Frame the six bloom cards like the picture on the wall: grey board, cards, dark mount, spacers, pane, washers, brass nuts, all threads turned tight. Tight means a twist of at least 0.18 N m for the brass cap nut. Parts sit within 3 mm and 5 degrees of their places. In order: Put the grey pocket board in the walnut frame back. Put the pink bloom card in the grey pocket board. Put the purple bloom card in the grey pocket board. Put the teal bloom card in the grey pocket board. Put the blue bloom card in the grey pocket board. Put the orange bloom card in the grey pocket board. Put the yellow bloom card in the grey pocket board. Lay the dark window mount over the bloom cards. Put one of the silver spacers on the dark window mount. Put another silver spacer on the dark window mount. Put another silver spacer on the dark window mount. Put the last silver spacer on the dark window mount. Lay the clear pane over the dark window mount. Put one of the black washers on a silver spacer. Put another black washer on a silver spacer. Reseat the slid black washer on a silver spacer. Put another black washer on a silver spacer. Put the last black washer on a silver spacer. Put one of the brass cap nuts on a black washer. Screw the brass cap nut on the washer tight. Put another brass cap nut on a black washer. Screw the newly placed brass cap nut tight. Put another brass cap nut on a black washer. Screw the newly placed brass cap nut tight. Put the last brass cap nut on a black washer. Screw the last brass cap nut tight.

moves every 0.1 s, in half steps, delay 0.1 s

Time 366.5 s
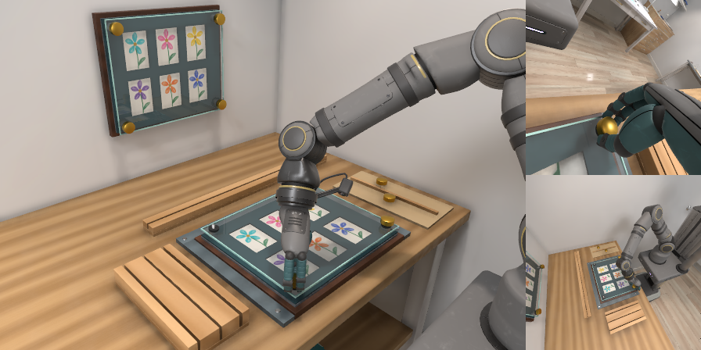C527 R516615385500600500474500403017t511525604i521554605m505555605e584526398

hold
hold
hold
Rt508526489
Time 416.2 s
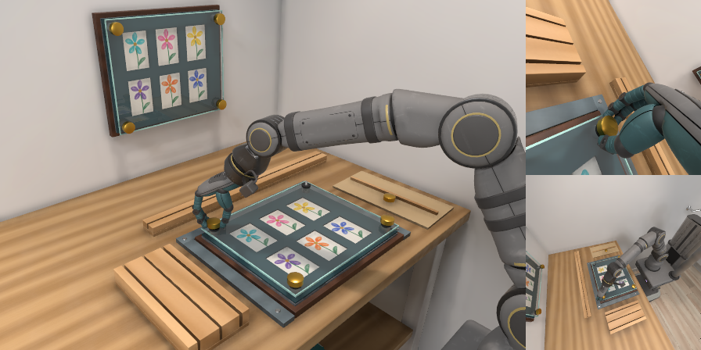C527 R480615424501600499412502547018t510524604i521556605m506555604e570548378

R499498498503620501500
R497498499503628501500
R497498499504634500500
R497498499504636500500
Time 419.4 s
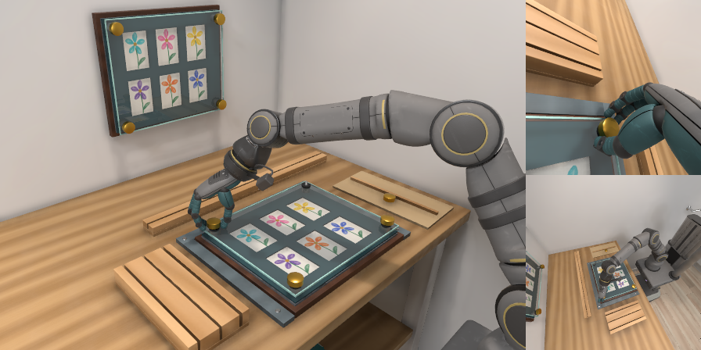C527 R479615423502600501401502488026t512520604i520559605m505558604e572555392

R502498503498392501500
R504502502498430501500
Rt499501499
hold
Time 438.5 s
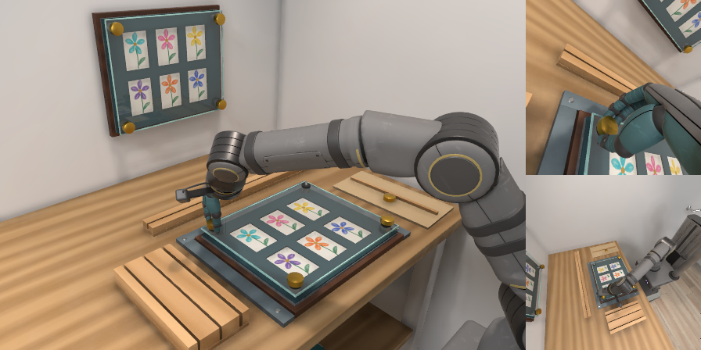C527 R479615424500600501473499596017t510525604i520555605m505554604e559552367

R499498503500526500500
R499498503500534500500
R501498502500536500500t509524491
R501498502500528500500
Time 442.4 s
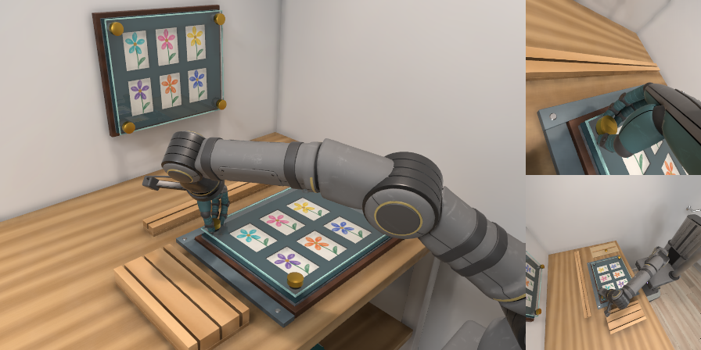C527 R479615424501600500533500594018t510524604i520556605m505555604e546566368

Rt501499500i500502500m500502500
R501496502t501499500i500502500m500502500
R501476502t501496500i500505500m500504500
R504456502t502492500i500506500m500506500
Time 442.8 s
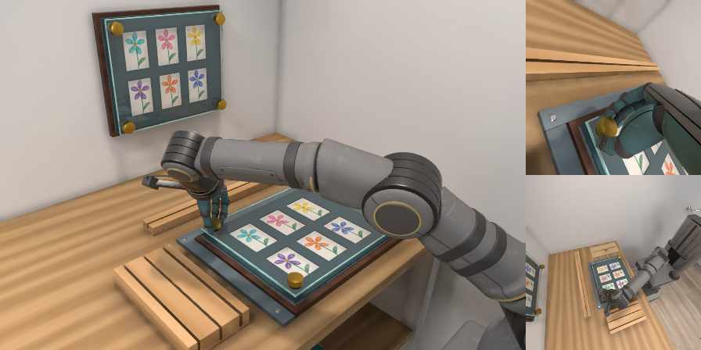C527 R479614424500600500533500594023t510522604i520558605m505557605e546566368

R513448506493496497500t503492500i500504500
R525456513488488491500t502496500
R545476524477480486500
R562496532469472479500t500501500
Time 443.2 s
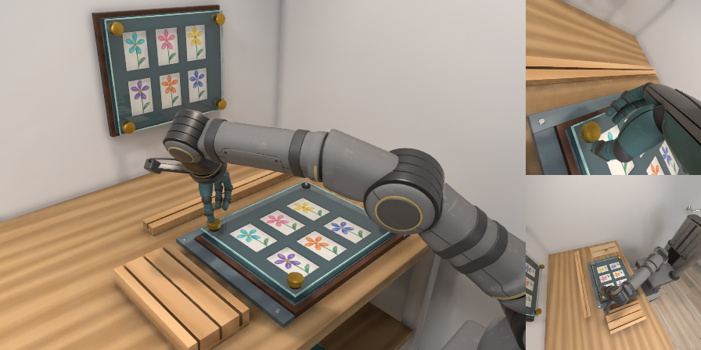C527 R481607425503600496530502595036t513515604i520563605m505563605e547566370

R577506537461466479500
R582510541461464482500
R585510542461462486500
R585508542461462491500
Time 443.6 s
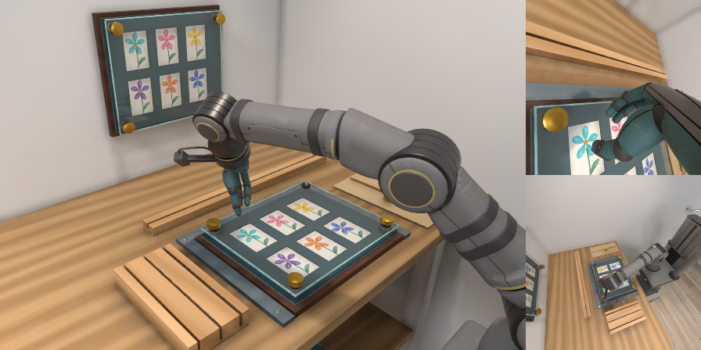C527 R494608430516596478514520597035t513515604i520563605m505563605e552561375

R586506541464462494500
R586506541465464500500
R587504542467464504500
R586504544470464509500
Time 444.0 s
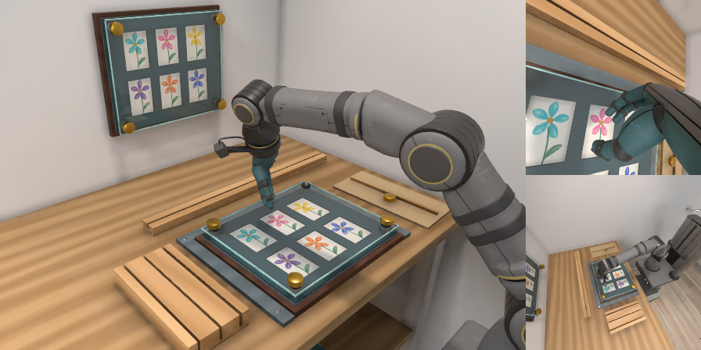C527 R508609436525590464494539592035t513515604i520563605m505563605e560556380

R586502544474464511500
R585502542479466515500
R585502542483468518500
R586502544489468521500
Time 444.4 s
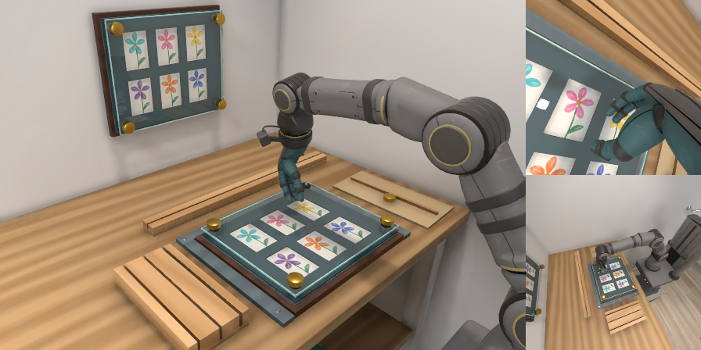C527 R521610443527586456474550582035t513515604i520563605m505563605e569552384

R586502544493470523500
R586502544497472525500
R586502544501474525500
R586502544507476526500
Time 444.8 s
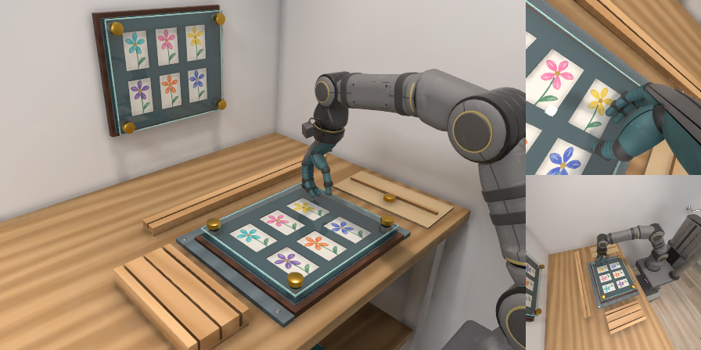C527 R537610451523588457452548573035t513515604i520563605m505563605e580548386

R587504542513478525500
R589504541517480524500
R590504539522484524500
R589504537524486523500
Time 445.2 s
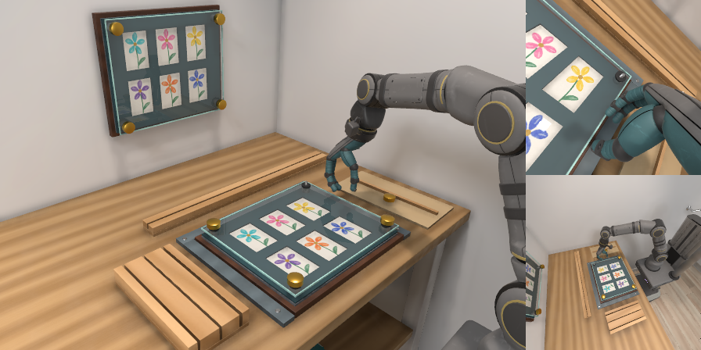C527 R549611457516593465439537570035t513515604i520563605m505563605e586546385

R589506534527490521500
R590506531529494517500
R590506527532498513500
R589508523532500511500
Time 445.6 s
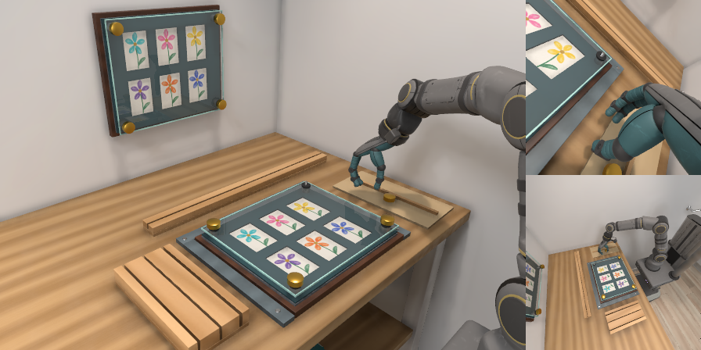C527 R564612464505598483432516571035t513515604i520563605m505563605e594543381

R582516518531502509500
R569524514528502507500
R546530509519502505500
R524532504
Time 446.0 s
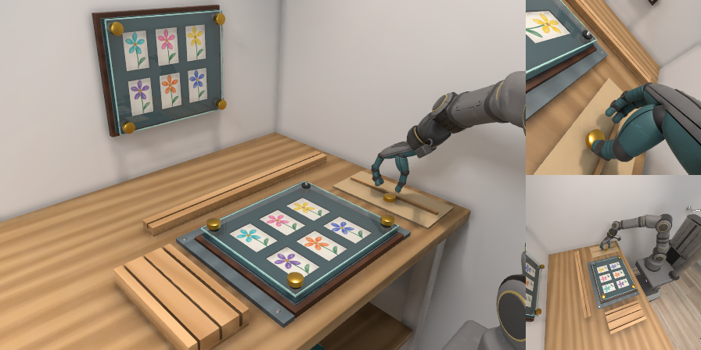C527 R576615467500600498432501573035t513515604i520563605m505563605e597541377

R508524502
hold
hold
hold
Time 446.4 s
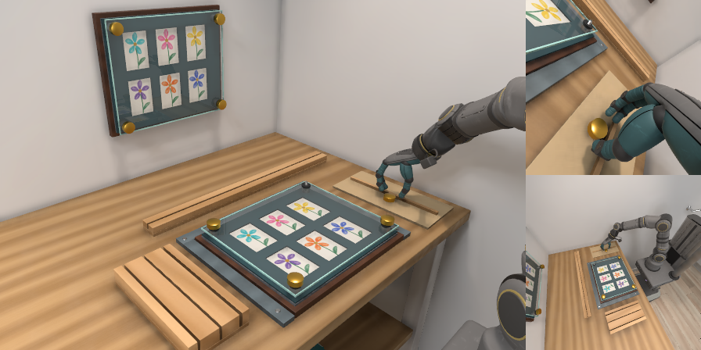C527 R577618467499600500432500573035t513515604i520563605m505563605e597542378

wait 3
R498500501
hold
hold
R494506499
R492514498500498500500
R492522498
R496524500
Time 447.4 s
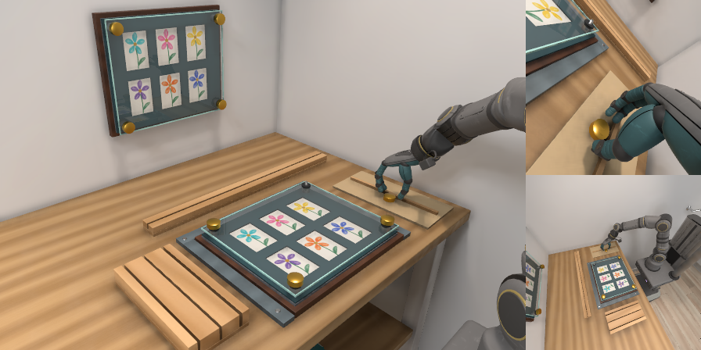C527 R576619467500600500432500573035t513515604i520563605m505563605e597542378

R498518501
hold
hold
hold
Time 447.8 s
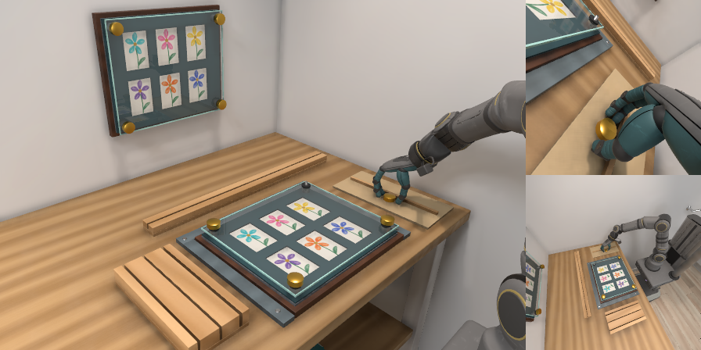C527 R576622467500600500432500573035t513515604i520563605m505563605e597542379

Rt500502500i500498500m500498500
Rt500504500i500496500m500496500
Ri500496500
Rt500504500i500496500m500496500
Rt500504500i500496500m500496500
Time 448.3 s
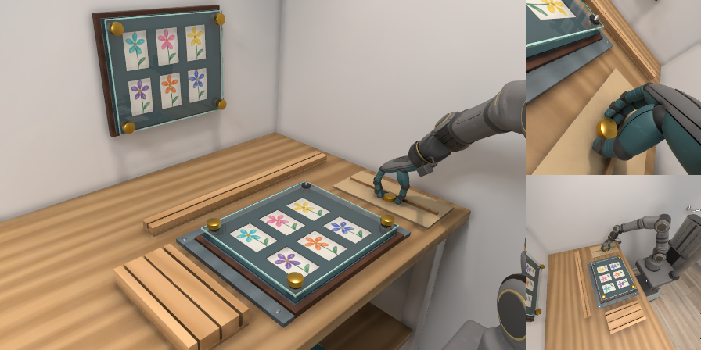C527 R576622467500600500432500573028t513518604i520559605m505559605e597542379

Ri500496500
Rt500504500i500496500m500496500
R498498501t500504500i500496500m500496500
R498480501t500499500i500496500
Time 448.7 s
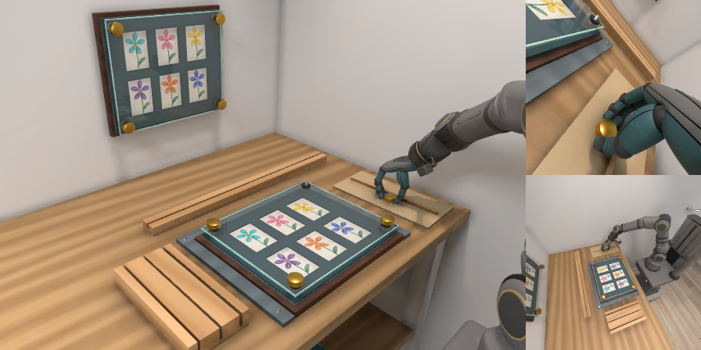C527 R576622467500600500432500573023t513520604i520555605m505556605e597542379

R491460501t500504499i500499500m501500500
R458450505502496499500t501511498i499496499m500497499
R420452507502490499500t502519495i499494498m500495498
R385460508500486500500i499492497m499493497
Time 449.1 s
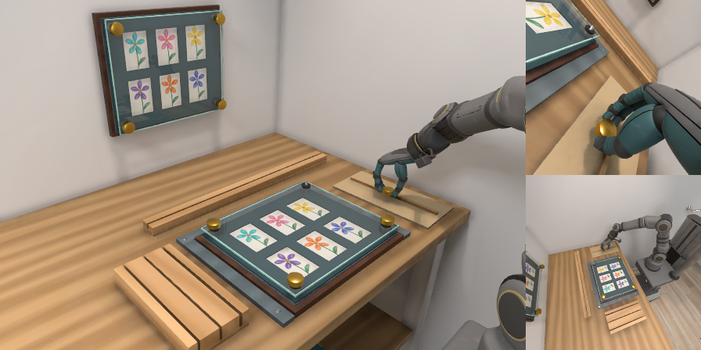C527 R571616467500600500430500572020t513522604i520555606m505555605e596542377

R369466508500484500500t502518495i499490497m500491497
R362468508500484500500t502517495
R357468508500484500500
R357470508500484500500
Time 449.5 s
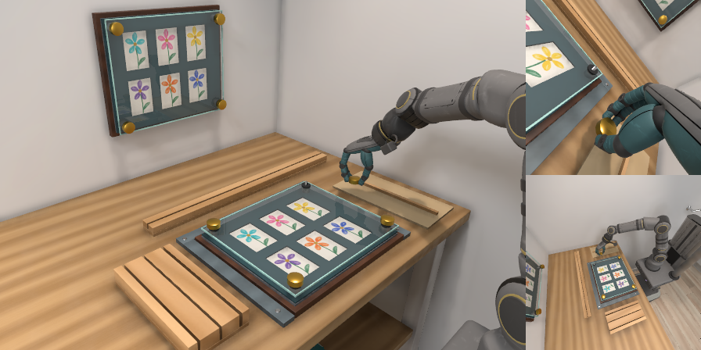C527 R552611468500600500425500566019t513523604i521554605m506554605e593543380

R362472508501484502500
R388488505501486502500
R422504503501490502500
R457510503
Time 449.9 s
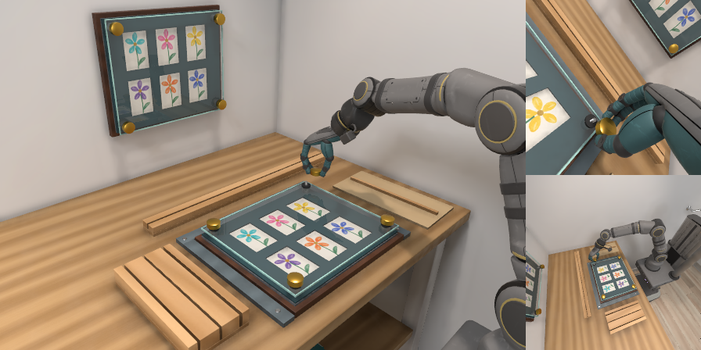C527 R530608469500600500419500559019t513523604i521554605m506554605e585547387

hold
hold
Rt502512497i498493498m499494498
R500500500
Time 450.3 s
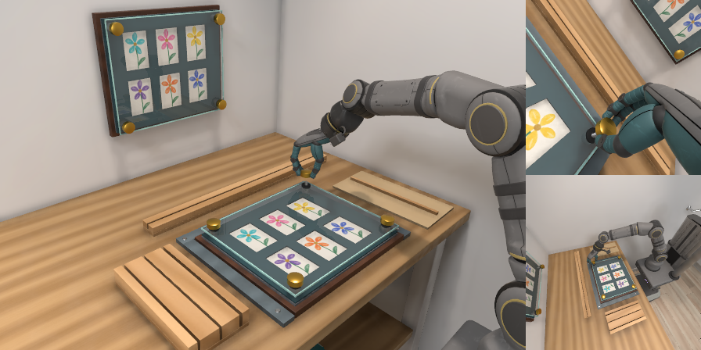C527 R527609469500600500418500558019t513523604i520554605m506554605e584547388

hold
Rt501512497
hold
R503504501
R503508501
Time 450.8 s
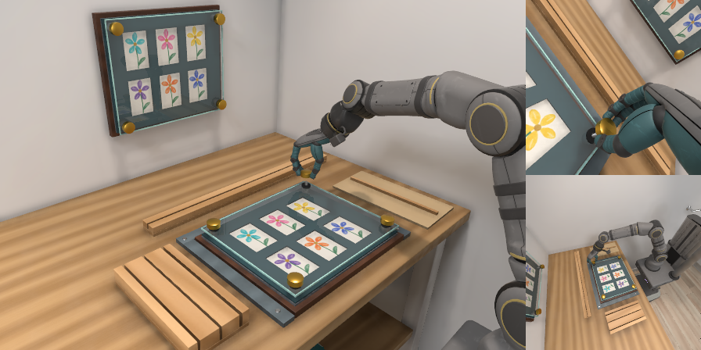C527 R527609469500600500418500558019t513522604i520554605m505554605e584547387

R503512501
R501514502
R501514502
R501514502
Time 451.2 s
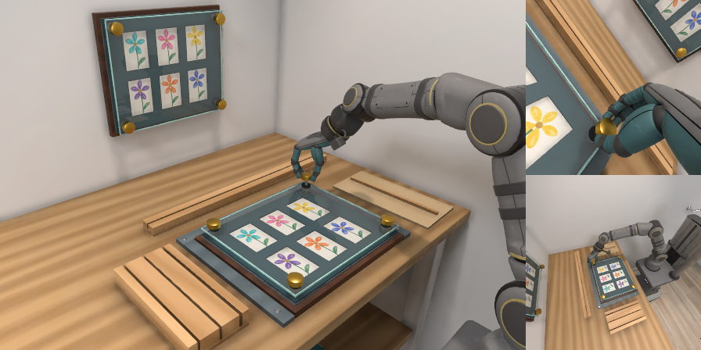C527 R528611469500600500419500558019t513522604i520554605m505554605e584548388

R501514502
R501512502
R500508500
R500504500
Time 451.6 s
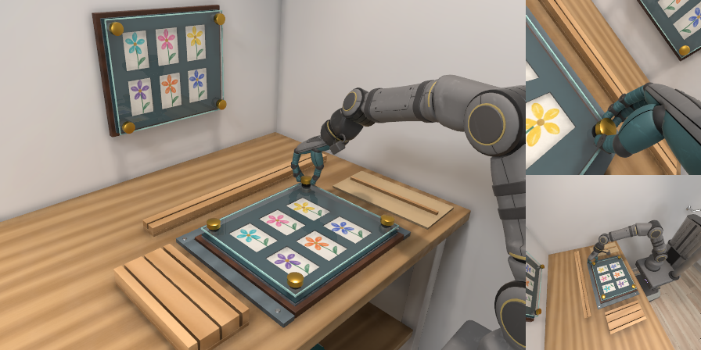C527 R528614470500600500418500558019t513522604i520554605m505554605e584548388

hold
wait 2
R501502502499534498500
R501502502499570498500
R500502500499594498500t500513497i499492498
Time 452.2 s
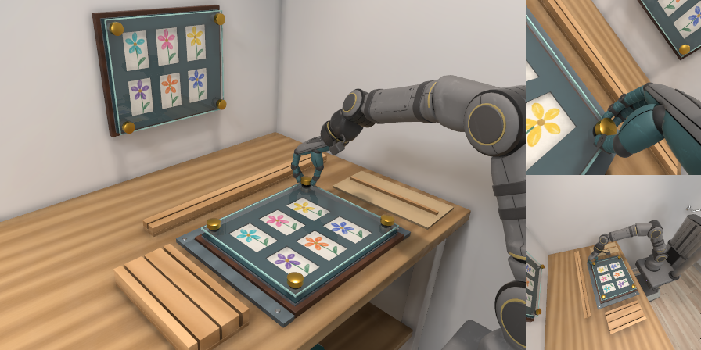C527 R528614470500600500421500561019t513522604i520554605m505554605e584548388

R500502500500600500500t501515496m500493497
R503502501500606500500t501516495i499491497
R503502501503612501500t502517495i499490497m500492496
R503500501502622499500t503517495
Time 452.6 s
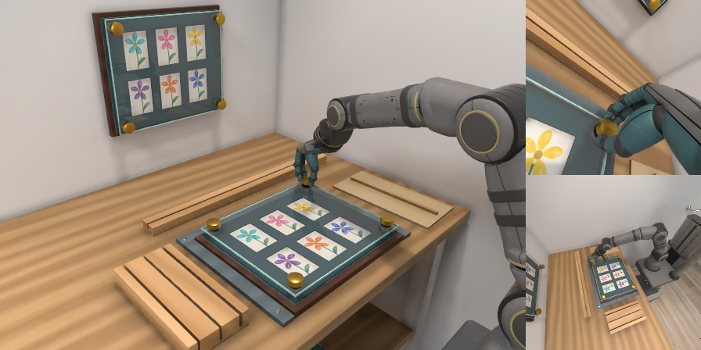C527 R528614469500600498469502595018t511523604i520554605m505554605e574547379

R503500501503630498500
R503500501503634498500
R503498501503636498500
R503498501503636498500
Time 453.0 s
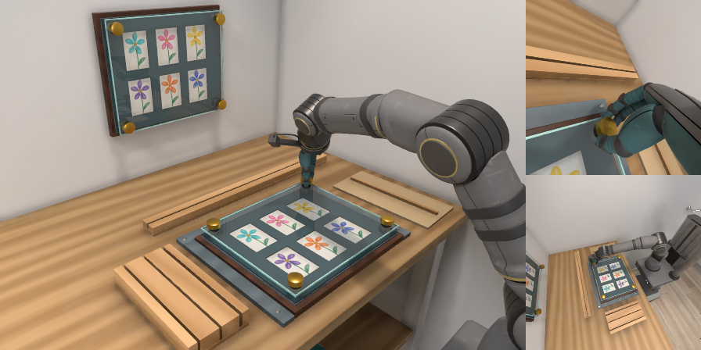C527 R528614469499600499539501592018t512523604i521554605m505553604e559556379

R502500499501628497500
R501500497501594497500
hold
Rt505518495
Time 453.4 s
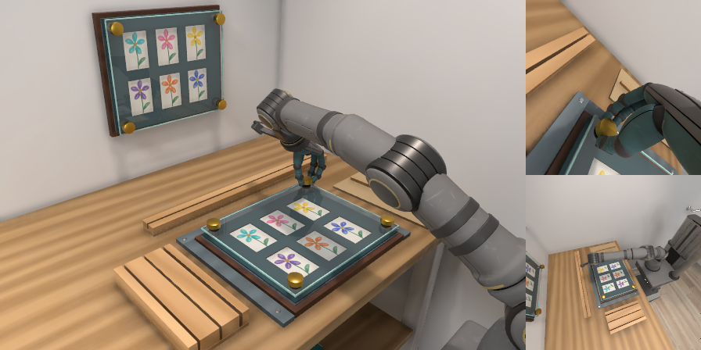C527 R528614469500600500586500550018t511522604i521553605m505553604e552572390

R502500499t505515496i498492498m500494498
Rt504512497i498493498m500495498
hold
R501500502500478500500t501506499i499496499m500497499
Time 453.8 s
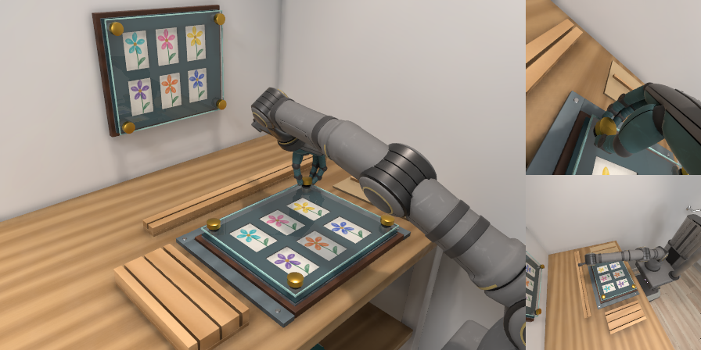C527 R528614469500600500589500546019t513522604i520554606m505553605e551573391

R501500502500440500500t499500500i501500500m500499500
R503500501500402500500t499499500i501501500m500501500
R502500499500380500500t500499500i500502500m500502500
R502502499500370500500t500499500i500502500m500503500
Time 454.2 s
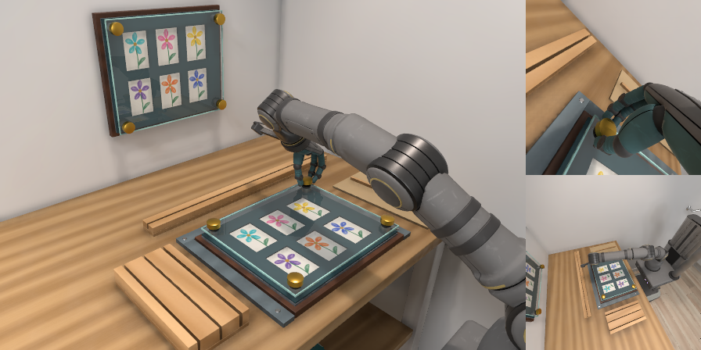C527 R528614470500600500574500567022t513520605i521555606m505554605e553565384

R499502498500368500500t500499500i500503500m500503500
R499502498500370500500t500498500i500503500
R500500500501376502500i500503500m500502500
R500498500501384502500t500500499
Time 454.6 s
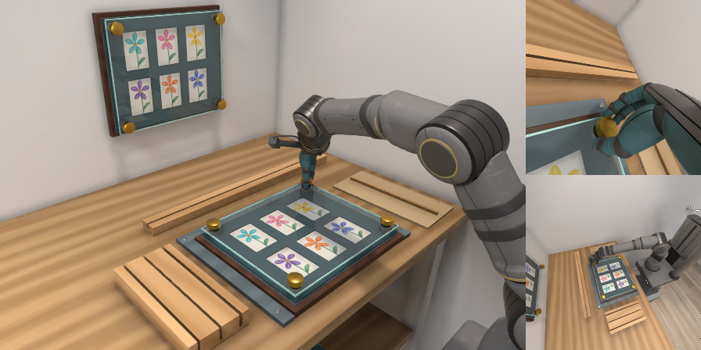C527 R528614469501600499502501600027t513518605i521558606m505557605e570548378

R501496502503392501500
R499494503503396501500t500501500m500501500
R500496504501396502500
R500496504499390503500
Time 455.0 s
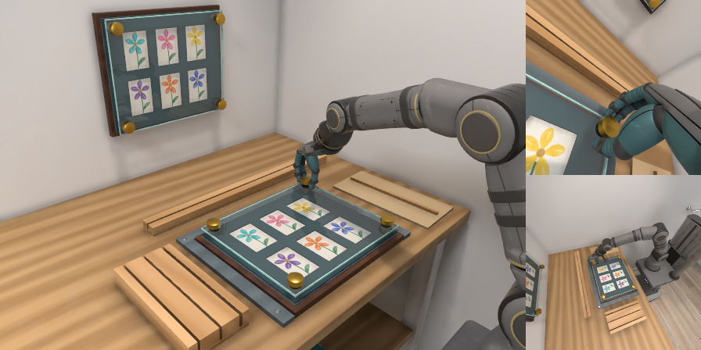C527 R528614469501600500444501583028t513519604i521560606m505559605e581546384

R500498504499380503500i499500500
R498496504500372504500
R499496503499368506500
R499498503498370504500
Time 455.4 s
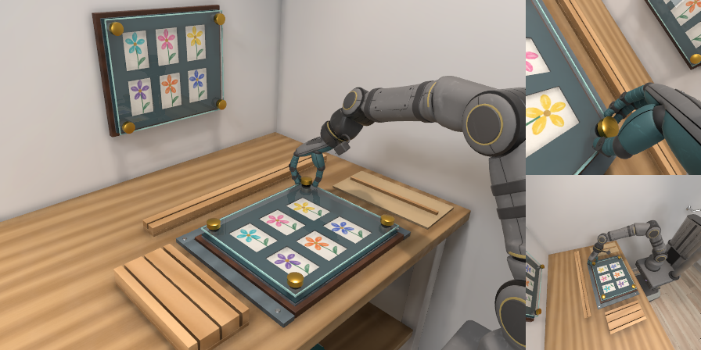C527 R528614469502600500408502540028t513519605i520560606m505559605e585550393

R501498502498374504500
R503500501498392501500
R504502500498428501500
hold
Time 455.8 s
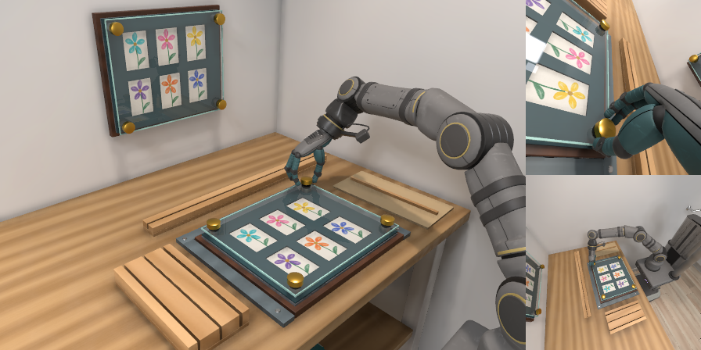C527 R527614470500600500406500465028t513519605i520560606m505559605e582570411

hold
hold
hold
R501500502500502500500t500503500i500497500m500499501
